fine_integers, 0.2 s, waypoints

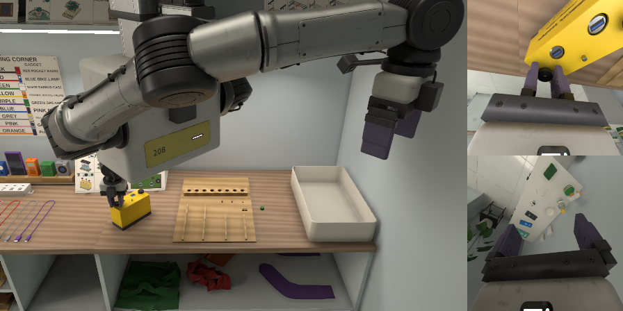R 577 33 723, 0 0 -100, 0 100 0, 94. L -376 18 120, 0 0 -100, 69 73 0, 25. Base. Camera 735 -486 944, -60 64 -47, 72 69 2
57717,3307,72293,10,31416,11,9400,-37610,1760,12031,-11615,-29184,-62,2474,0,0,0

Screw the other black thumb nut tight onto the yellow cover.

57725,3279,72303,5,31414,15,9400,-37589,1639,12050,-18317,-25528,-68,0,-10,-17,1
